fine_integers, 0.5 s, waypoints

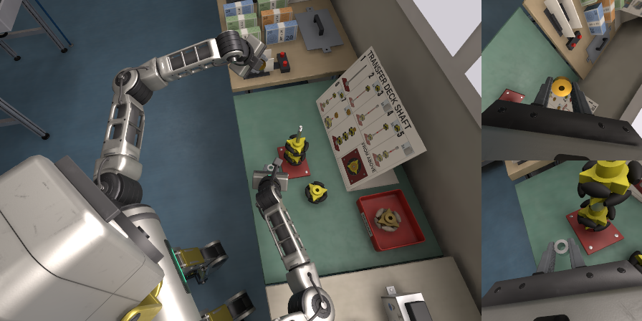R 472 194 81, 45 61 -65, 81 -59 0, 25. L 584 443 308, 57 23 -79, 79 13 60, 35. Base. Camera 237 -134 958, 16 42 -89, 86 -50 -8
47237,19443,8129,-22780,-11563,-10461,2470,58434,44266,30780,17113,21039,8139,3502,0,0,0

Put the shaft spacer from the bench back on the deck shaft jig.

50143,19628,27216,-22509,-11937,-10306,1504,58411,44268,30801,17108,21038,8146,2480,-4,0,0
